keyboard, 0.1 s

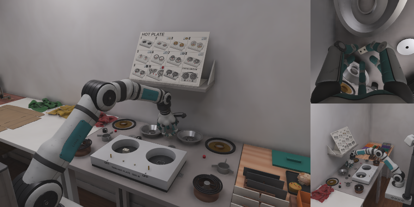R 78 556 1097, 17 93 32, -88 29 -38, 43, tips 0 -29 147, 28 -9 147, 17 24 147, -17 24 147, -28 -9 147. Base. Camera 609, 0 33 94, 100 1 0

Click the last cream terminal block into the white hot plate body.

> d1 f7 w3 k2 j1 x1
